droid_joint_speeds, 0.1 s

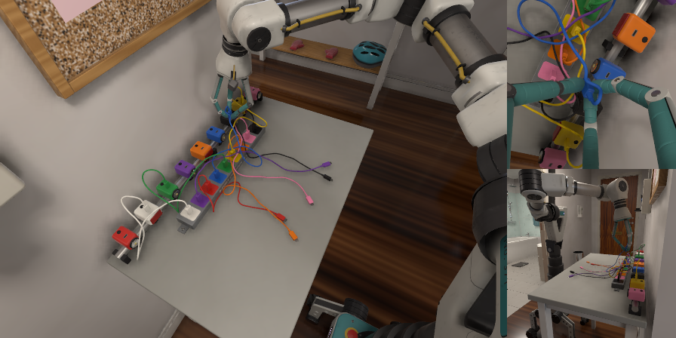R joints 119 55 -108 107 93 -79 52, 648 -293 164, 21 1 -98, 98 -1 21, 1, tips 0 -15 198, 4 0 200, -3 0 200. Torso joints 275. Base. Camera 277 201 681, 32 -53 -79, -88 -47 -4

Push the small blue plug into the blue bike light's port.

[-0.17, -0.24, -0.14, -0.48, 0.00, 0.23, -0.25, 0.69, 0.000, 0.000, 0.000, 0.000, 0.000, 0.000, 0.000, 0.000, 0.000, 0.011, 0.000, 0.000, 0.00]
